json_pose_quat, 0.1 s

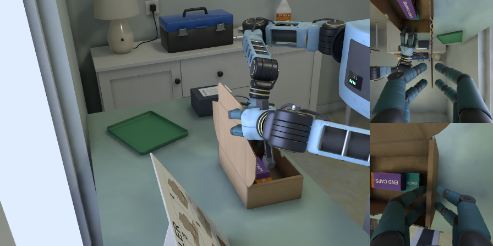R 409 -108 55, 26 22 -94, 4 -98 -22, 17, tips 19 -17 131, 19 17 131, -19 14 131, -19 -16 131. L 515 97 250, -1 -94 -34, 100 -2 2, 14, tips 19 14 131, 19 -16 131, -19 -16 131, -19 16 131. Base. Camera 825 836 661, -20 -87 -46, -97 25 -6
{"right": {"position": [0.409, -0.108, 0.055], "rotation": [0.111, -0.985, -0.007, -0.132], "gripper": 0.017, "thumb": [0.019, -0.017, 0.131], "index": [0.019, 0.017, 0.131], "middle": [-0.019, 0.014, 0.131], "ring": [-0.019, -0.016, 0.131]}, "left": {"position": [0.515, 0.097, 0.250], "rotation": [0.408, 0.589, 0.570, -0.402], "gripper": 0.014, "thumb": [0.019, 0.014, 0.131], "index": [0.019, -0.016, 0.131], "middle": [-0.019, -0.016, 0.131], "ring": [-0.019, 0.016, 0.131]}, "base": [0.000, 0.000, 0.000]}

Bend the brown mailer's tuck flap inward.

{"right": {"gripper": 0.009, "thumb": [0.019, -0.013, 0.131], "index": [0.019, 0.012, 0.131], "middle": [-0.019, 0.008, 0.131], "ring": [-0.019, -0.011, 0.131]}, "left": {"position": [0.509, 0.091, 0.249], "rotation": [0.454, 0.617, 0.535, -0.357], "gripper": 0.005, "thumb": [0.019, 0.009, 0.131], "index": [0.019, -0.011, 0.131], "middle": [-0.019, -0.011, 0.131], "ring": [-0.019, 0.011, 0.131]}}
